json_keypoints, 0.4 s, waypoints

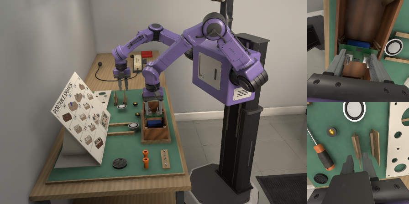R 496 -320 104, 0 0 -100, 94 -34 0, 24. L 443 9 96, 0 0 -100, 94 -34 0, 55. Base. Camera 871 1084 732, -33 -83 -45, -92 39 -4
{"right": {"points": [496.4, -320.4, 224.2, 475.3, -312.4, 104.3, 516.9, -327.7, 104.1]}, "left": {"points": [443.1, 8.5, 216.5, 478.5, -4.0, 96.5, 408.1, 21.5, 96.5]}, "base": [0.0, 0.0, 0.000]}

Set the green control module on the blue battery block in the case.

{"right": {"points": [496.5, -320.2, 224.2, 475.4, -312.3, 104.3, 516.9, -327.6, 104.1]}, "left": {"points": [443.3, 8.2, 203.6, 475.0, -3.0, 83.7, 412.1, 19.8, 83.6]}}
